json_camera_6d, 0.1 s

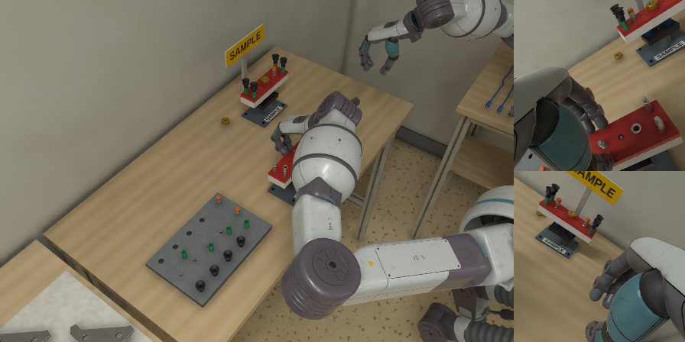R 365 -321 1463, 0 67 75, -80 -44 40, 28, tips 21 34 153, 34 82 155, 9 82 154. L 110 -54 1354, 0 65 76, 83 42 -36, 35, tips 20 -31 152, 33 -84 153, 10 -88 154. Camera 1123, 0 -66 -75
{"right": {"position": [0.365, -0.321, 1.463], "rotation": [-0.595, 0.601, -0.533, -0.804, -0.442, 0.398], "gripper": 0.028, "thumb": [0.021, 0.034, 0.153], "index": [0.034, 0.082, 0.155], "middle": [0.009, 0.082, 0.154]}, "left": {"position": [0.110, -0.054, 1.354], "rotation": [0.553, -0.633, 0.541, 0.833, 0.419, -0.361], "gripper": 0.035, "thumb": [0.020, -0.031, 0.152], "index": [0.033, -0.084, 0.153], "middle": [0.010, -0.088, 0.154]}}

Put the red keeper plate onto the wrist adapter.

{"right": {"position": [0.365, -0.321, 1.463], "rotation": [-0.595, 0.601, -0.533, -0.804, -0.442, 0.398], "gripper": 0.029, "thumb": [0.021, 0.034, 0.153], "index": [0.034, 0.083, 0.155], "middle": [0.009, 0.082, 0.154]}, "left": {"position": [0.110, -0.053, 1.355], "rotation": [0.554, -0.633, 0.540, 0.833, 0.420, -0.361], "gripper": 0.066, "thumb": [0.021, -0.013, 0.153], "index": [0.034, -0.103, 0.154], "middle": [0.009, -0.103, 0.155]}}
